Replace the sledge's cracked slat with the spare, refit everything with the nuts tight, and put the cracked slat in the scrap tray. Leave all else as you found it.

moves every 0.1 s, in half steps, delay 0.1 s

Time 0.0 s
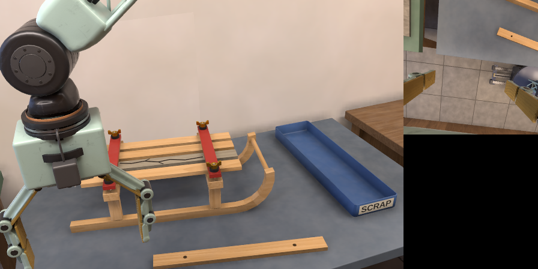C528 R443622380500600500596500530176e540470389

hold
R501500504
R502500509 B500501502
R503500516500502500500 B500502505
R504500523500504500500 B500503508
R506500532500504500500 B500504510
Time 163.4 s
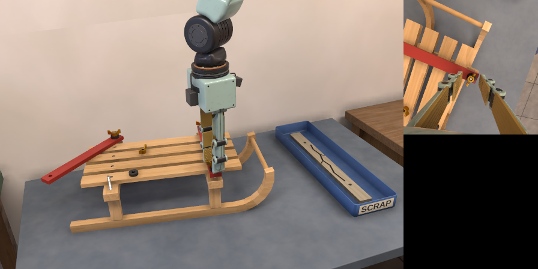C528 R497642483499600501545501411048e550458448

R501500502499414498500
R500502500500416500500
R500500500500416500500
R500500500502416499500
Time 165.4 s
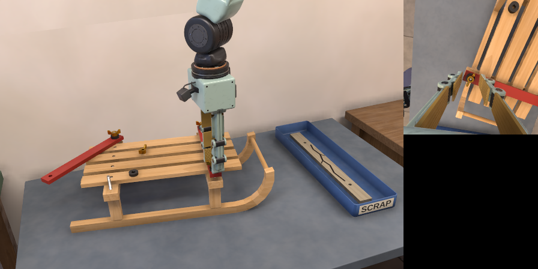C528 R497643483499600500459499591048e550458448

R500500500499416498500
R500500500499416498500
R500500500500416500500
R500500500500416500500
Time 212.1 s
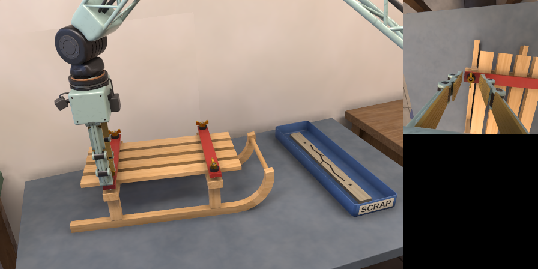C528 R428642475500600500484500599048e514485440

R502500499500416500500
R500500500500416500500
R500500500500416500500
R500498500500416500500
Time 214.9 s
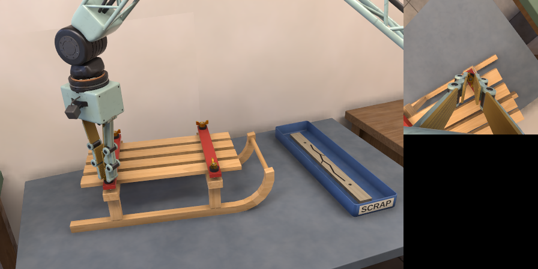C528 R428643475500600501420500560017e514485440

R500500500501586502500
R498500501501586502500
R498500501501586502500
R498500501501586502500
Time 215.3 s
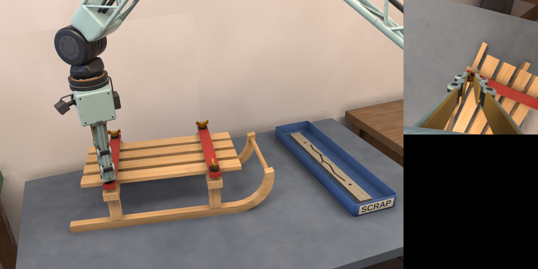C528 R428643475500600501469499595017e514485440

R498500501501586502500
R498500501500584500500
R498500501498584501500
R498500501501586502500
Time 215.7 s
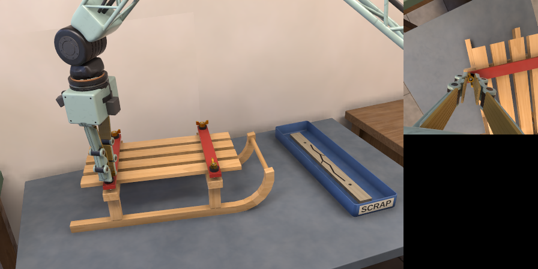C528 R428643475501600501531499595017e514485440

R500500500501586502500
R500500500501586502500
R500500500500586500500
R500500500500586500500
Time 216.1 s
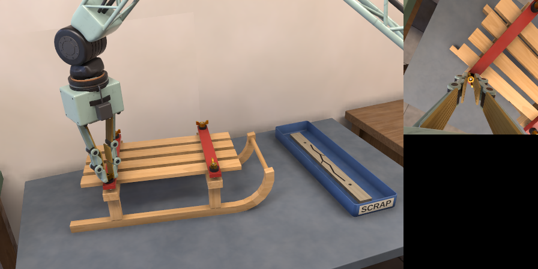C528 R428643475500600501581499559017e514485440

R500500500500584500500
R500500500501584502500
R500500500501586502500
R500500500500586500500
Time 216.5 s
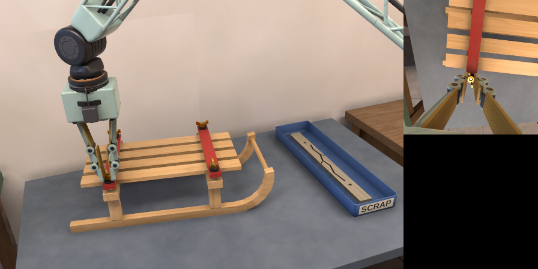C528 R428643475500600501600500501017e514485440

R500500500498586501500
R500500500501586502500
R500500500501584502500
R500500500500584500500
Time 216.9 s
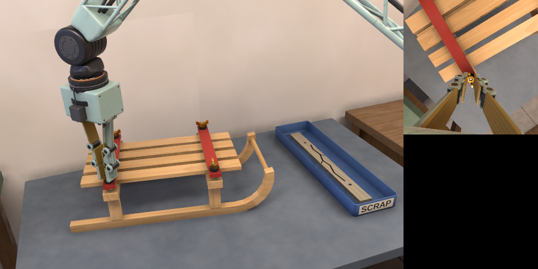C528 R428643475500600500581500442017e514485440

R500500500498586501500
R500500500500586500500
R500500500501584502500
R500500500500584500500
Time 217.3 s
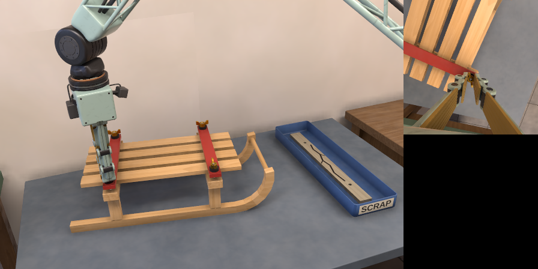C528 R428643475500600500532500405017e514485440

R500500500500580500500
R500500500500552500500
hold
hold
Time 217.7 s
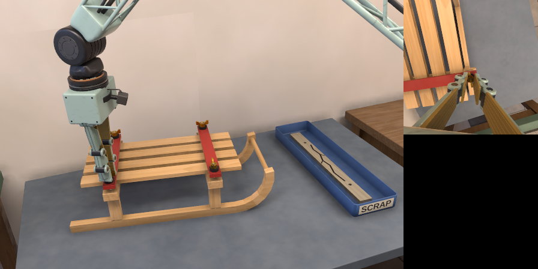C528 R428643475501600501480501402017e514485440

hold
R500500500500496500531
R500500500500488500500
R500500500500460500500
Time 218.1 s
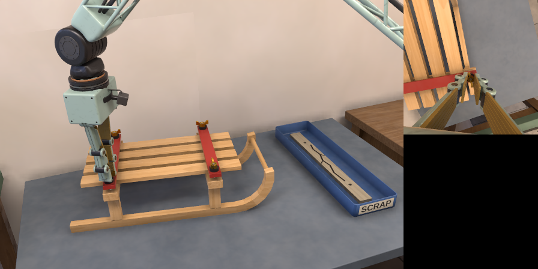C528 R428643475500600501480501402017e514485440

R500500500500432500500
R500500500500418500500
R500500500499416498500
R500500500499416498500
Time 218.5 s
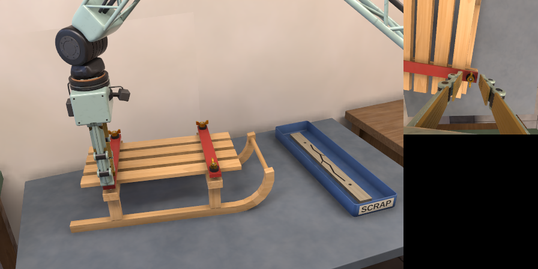C528 R428643475500600501522501402048e514485440

R500500500500416500500
R500500500500416500500
R500500500500416500500
R500500500500416500500
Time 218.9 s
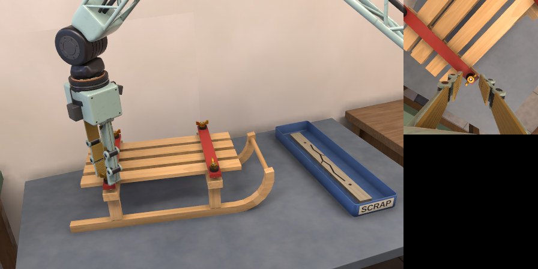C528 R428643475500600500574500433048e514485440

R500498500500416500500
R500500500500416500500
R500500500500416500500
R500500500500416500500
